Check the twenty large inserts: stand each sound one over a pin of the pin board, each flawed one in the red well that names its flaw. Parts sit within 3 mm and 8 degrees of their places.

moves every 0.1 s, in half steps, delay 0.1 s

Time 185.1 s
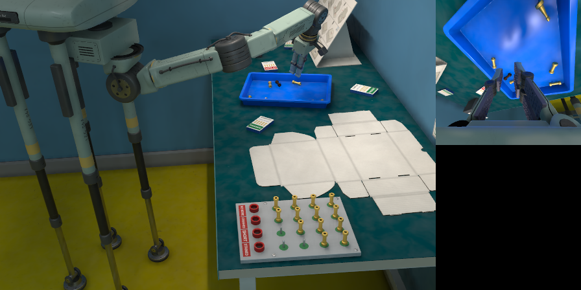C532 R565681674483594530433511427023e505632600

R514536555491502508500
R510536530495502504500
R506530515
R505516504
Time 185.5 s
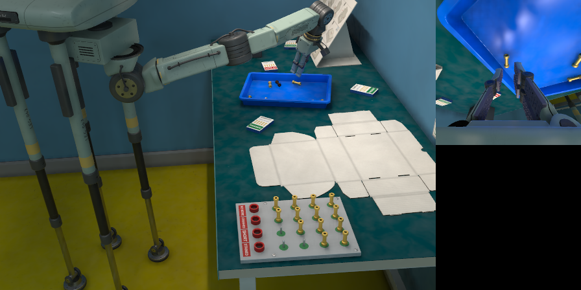C532 R568688686475594524432500427023e506639625

R502506501
hold
hold
R500512500
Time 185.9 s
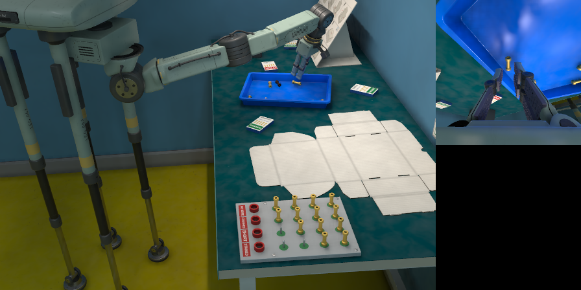C532 R568690687475594524431500427023e506640626

R500524500500498500500
R501534498
R500534500
R500528500
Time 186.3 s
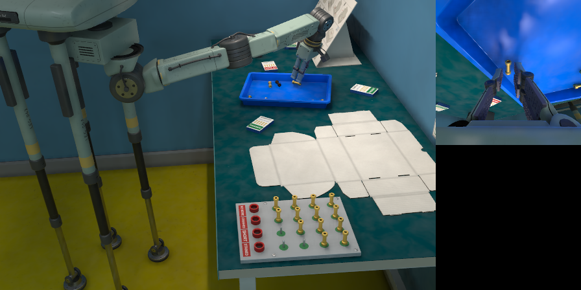C532 R569695687475594523432500427023e507642625

R500518500500500500486
R500508500
R500502500
hold
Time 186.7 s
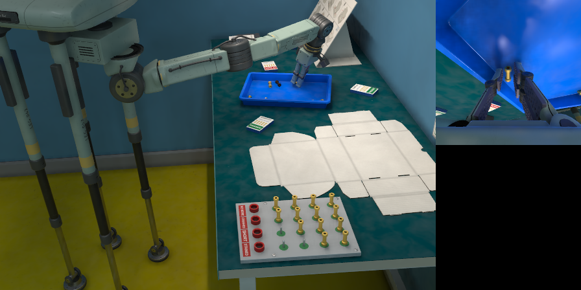C532 R568699687475594523432500427020e507644624

hold
hold
R500498500
R501482498500500500504
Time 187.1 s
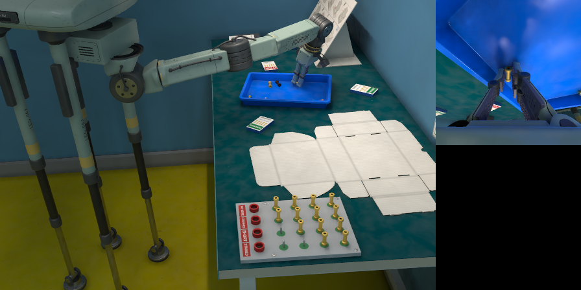C532 R568699687475594523432500427014e507644624

R500462493
R496446472505498496500
R492444444511496496500
R488446412517494490500
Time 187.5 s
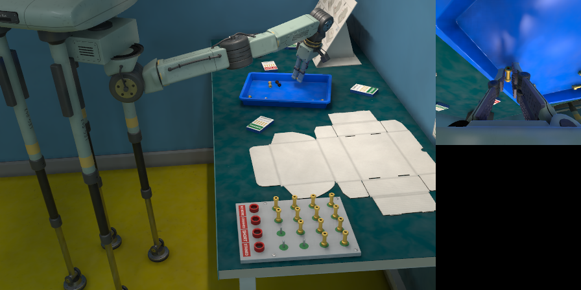C532 R568692685476594524433502426013e507640621

R485452389520492487500
R481458374522490484500
R479466370523490482500
R479474370521490481500
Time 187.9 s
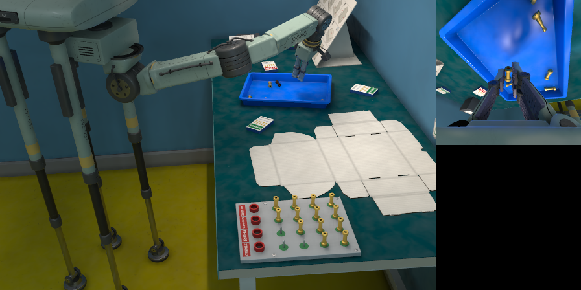C532 R565682663484592535438518424013e503634588

R480478369518490479500
R482480367518490476500
R480482369516490475500
R480486369513490472500
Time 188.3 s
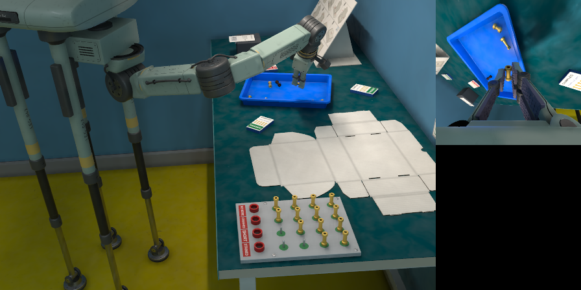C532 R561677636496588547448539424013e488635558

R480488369511492471500
R479490370509494472500
R479492370507494470500e410546431
R479494370505494469500
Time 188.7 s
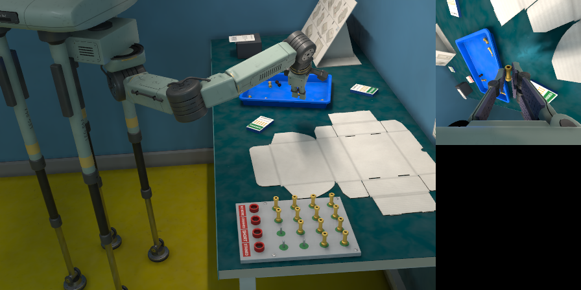C532 R557674608512583555462555426013e469641538

R481496371504494468500
R479498370501494466500
R480498373499496467500
R480498369498496466500
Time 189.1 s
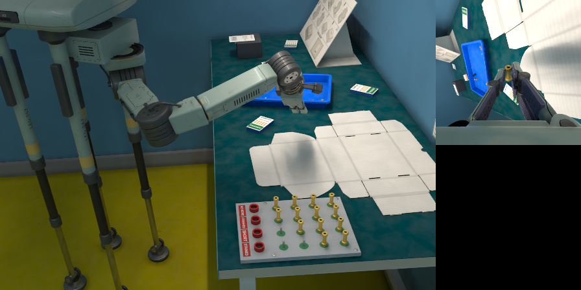C532 R552673581529576558480564426013e450651527

R481500371496496465500
R480502373492498464500
R481502374489500464500
R480502373488502466500
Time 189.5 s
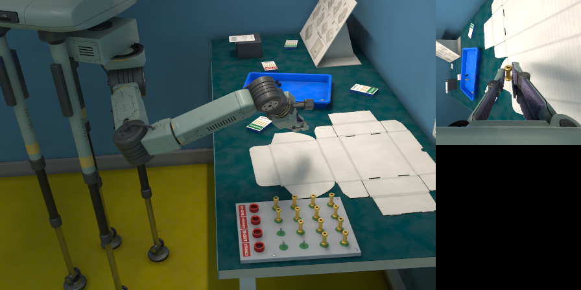C532 R548673553546568557499565424013e434661523

R480506373485502466500
R480506373483502465500
R482506377482502467500
R482508377479504467500
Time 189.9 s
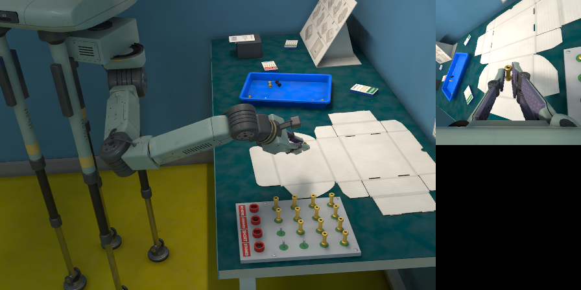C532 R543674526563559550514555417013e424670522

R481510374477504468500
R480514373474506468500
R482514377473508470500
R483518378473508470500
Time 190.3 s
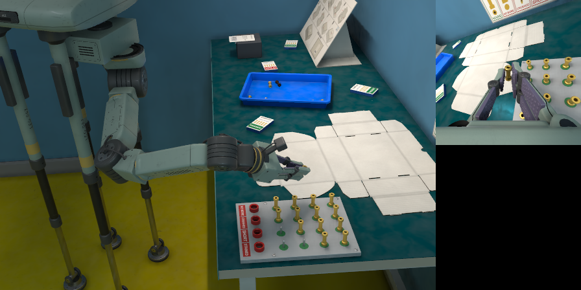C532 R539676500577550539522536410013e421675523

R485520382473508473500
R487524393472508477500
R488524409474510481500
R490528426479508485500
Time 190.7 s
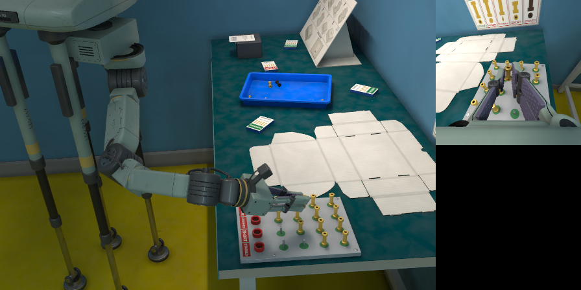C532 R535680475588540526523514404013e423678524

R494530444486506489500
R498530469492504494500
R501524488497502498500
R502516497
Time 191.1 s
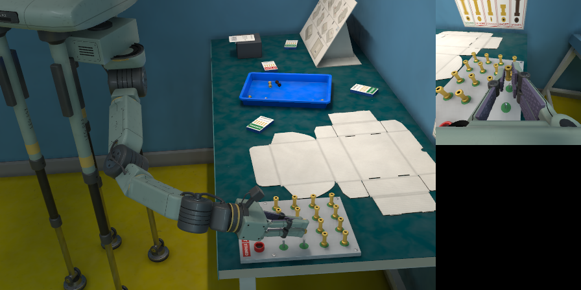C532 R533686463592534518519501402013e426680525

hold
hold
hold
R500504503499500502500
R500508503
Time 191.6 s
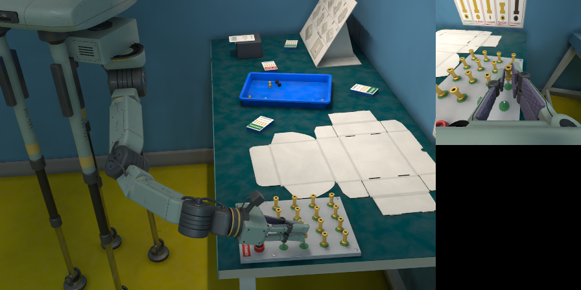C532 R534688462592534518519500402013e427680525

R499514502499500502500
R500518500
R500524500
R502528501
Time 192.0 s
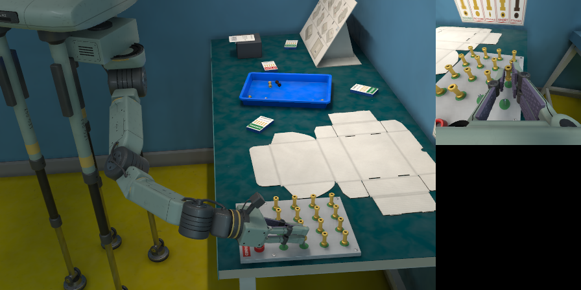C532 R534691462592535517519500402013e426682525

R502522501
R502512501500500500510
R500506503500500500509
hold
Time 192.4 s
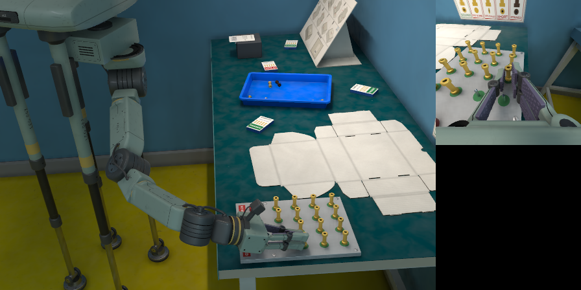C532 R534695462592535517519500402014e427683526

R498500499
R498498499
R491484498
R484468501502500501500
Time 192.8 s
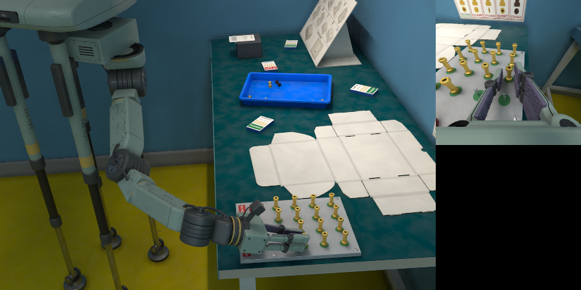C532 R534696463592535517519500402023e427684526

R486454519508500506500
R493450547517498510500
R502454581528498516500
R507464605536498522500
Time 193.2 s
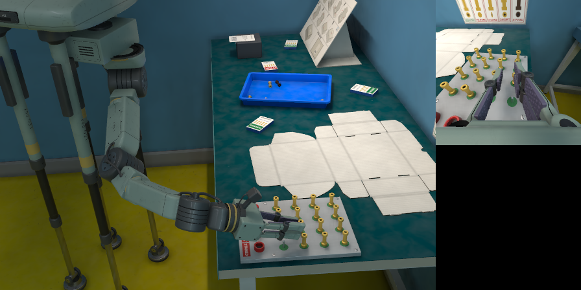C532 R531687467590538520519507402023e422682525

R510474617540498527500
R511478623540498527500
R511482623539500529500
R512486626536502532500
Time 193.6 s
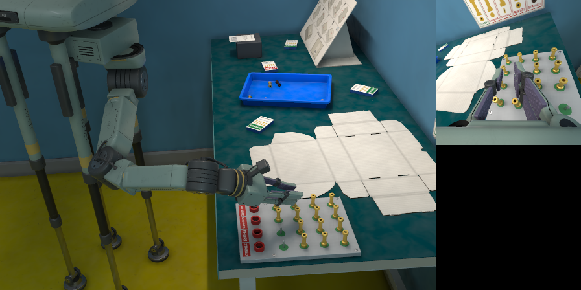C532 R533681491583546531515536408023e415681525

R510488627535502533500
R512488628535504533500
R512490626531504533500
R509492629528506536500
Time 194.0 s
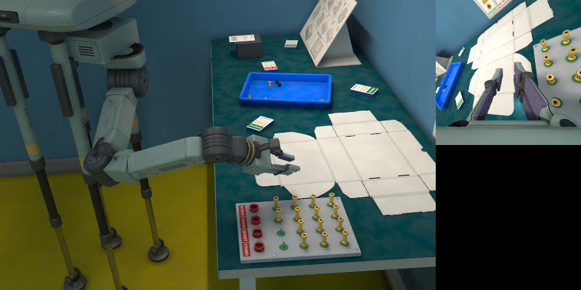C532 R536678517572555542501560420023e413676524

R509494626525508536500
R509494626524508535500
R509494626523508537500
R508494628520510537500
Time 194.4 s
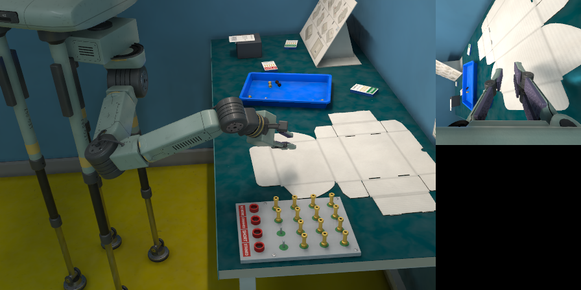C532 R538677544559563549479571433023e417668522

R507496625518512536500
R506498626515514536500
R506498629513514537500
R505500631511516536500
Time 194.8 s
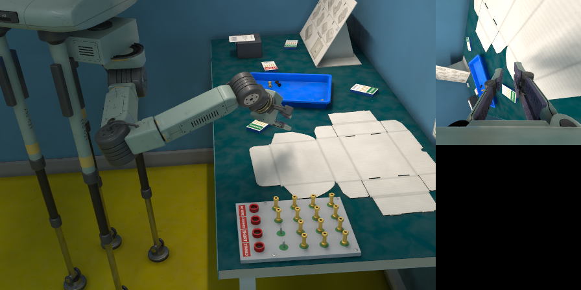C532 R539676571546571554455571445023e426657521

R505500631510516537500
R504502630508518536500e584444525
R504502630505518534500
R501504630503520532500
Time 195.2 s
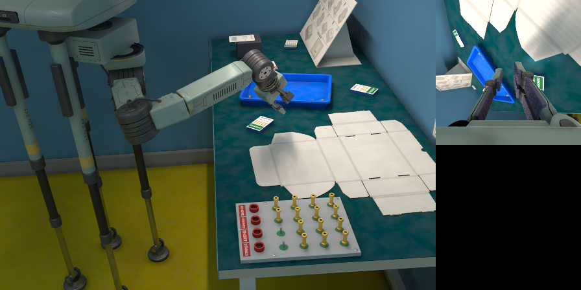C532 R540676599532578554431558457023e442644525

R501504630501520533500
R501504630499520532500
R500506627497522530500
R500508627496524529500e592456581
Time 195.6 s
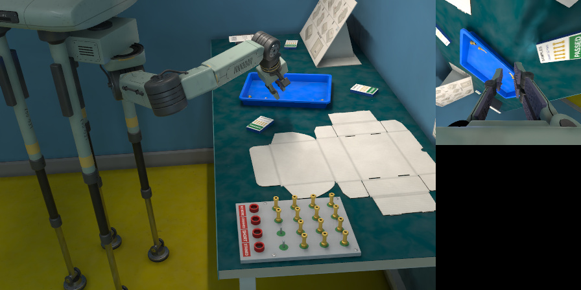C532 R541677627520584550414539468023e461630536

R501510630494524528500e597486584
R499512629494524525500e593490593
R499516626492524524500
R497518625492524521500
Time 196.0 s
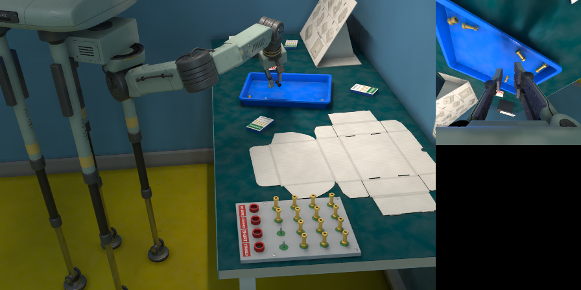C532 R541679654509589544403519483023e481625554

R497522612491524518500
R497524595492522514500
R498526573493516510500
R498530556495512506500
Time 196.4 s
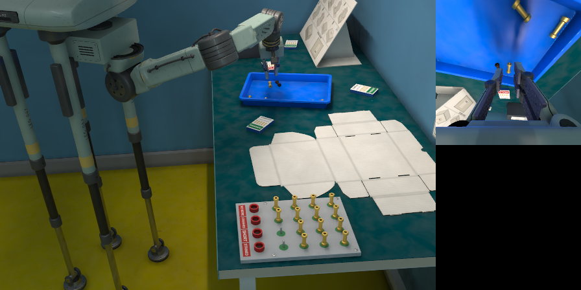C532 R540684678503593537400504499023e494620577

R499530534498508503500
R501526516499504502500
hold
R500506500
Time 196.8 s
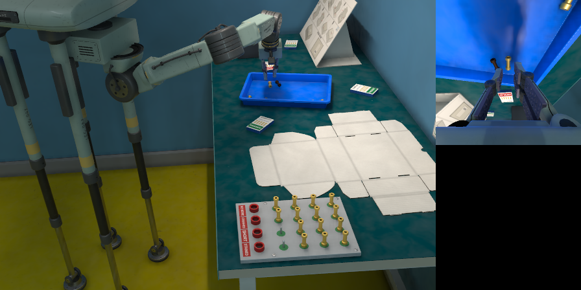C532 R540690686502594534400500505023e498621586

hold
hold
R501512498
R501524498
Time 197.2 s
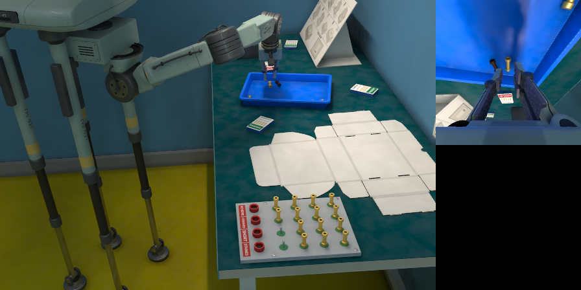C532 R540691686502594534400500505023e498621586

R501534498
R500534500500502500500
R500528500
R500516500500500500486
